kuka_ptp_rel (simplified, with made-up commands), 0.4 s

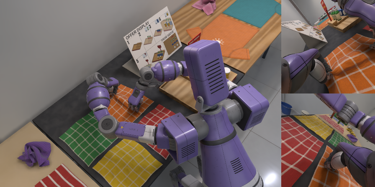R joints 124 -4 -86 74 110 -64 -41, 433 225 35, 0 1 -100, -40 91 1, 0, tips 15 45 125, 20 53 126, 5 45 125, -12 47 122. L joints 113 54 -66 69 108 -77 -54, 609 292 34, 0 -1 -100, -41 91 -1, 0, tips 15 -34 123, 20 -47 124, 5 -45 124, -12 -47 122. Torso joints 275. Base. Camera -398 572 1256, 58 -26 -77, -44 -90 -3

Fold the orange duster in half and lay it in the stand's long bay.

R: PTP_REL {A1 0.29, A2 -0.01, A3 0.31, A4 0.01, A5 0.12, A6 -0.32, A7 0.18}
R: SET_thumb({thumb_x -2.0, thumb_y -20.1, thumb_z 8.6})
R: SET_index({index_x 0.5, index_y 12.8, index_z 5.6})
R: SET_middle({middle_x -1.0, middle_y 8.5, middle_z 3.2})
R: SET_ring({ring_x 0.0, ring_y 3.5, ring_z 0.0})
L: PTP_REL {A1 0.33, A2 0.00, A3 0.15, A4 0.02, A5 -0.04, A6 -0.40, A7 0.24}
